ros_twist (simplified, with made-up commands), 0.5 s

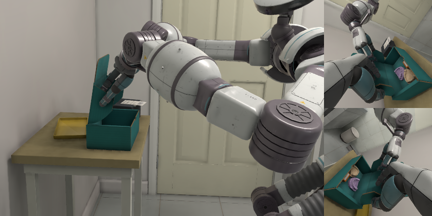R 756 71 170, 60 5 -80, 9 99 13, 40, tips 22 28 153, 29 88 155, 5 88 154. L 757 220 165, 60 -5 -80, -9 99 -14, 39, tips 22 -28 153, 30 -88 154, 6 -88 155. Base. Camera 531 1334 431, 4 -97 -25, -100 -5 3

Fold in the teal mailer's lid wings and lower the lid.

right_twist: {linear: {x: -0.002, y: 0.002, z: -0.008}, angular: {x: 0.00, y: -0.07, z: -0.03}}
right_gripper: {position: 0.037}
right_thumb: {thumb_x: 0.000, thumb_y: 0.000, thumb_z: 0.000}
right_index: {index_x: 0.000, index_y: 0.000, index_z: 0.000}
right_middle: {middle_x: 0.000, middle_y: 0.000, middle_z: 0.000}
left_twist: {linear: {x: 0.001, y: -0.002, z: -0.005}, angular: {x: 0.00, y: -0.09, z: -0.03}}
left_gripper: {position: 0.037}
left_thumb: {thumb_x: 0.000, thumb_y: 0.000, thumb_z: 0.000}
left_index: {index_x: 0.000, index_y: 0.000, index_z: 0.000}
left_middle: {middle_x: 0.000, middle_y: 0.000, middle_z: 0.000}
cmd_vel: {linear: {x: 0.000, y: 0.000}, angular: {z: 0.000}}
